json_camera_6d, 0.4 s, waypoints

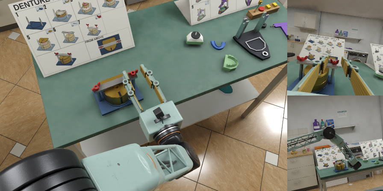R -30 -74 846, -42 -79 45, 91 -36 20, 56. Camera 832, 1 -49 -87
{"arm": {"position": [-0.030, -0.074, 0.846], "rotation": [-0.005, -0.497, -0.868, 0.910, -0.363, 0.202], "gripper": 0.056}}

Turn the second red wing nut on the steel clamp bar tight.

{"arm": {"position": [-0.030, -0.085, 0.825], "rotation": [-0.053, -0.591, -0.805, 0.910, -0.361, 0.205], "gripper": 0.016}}
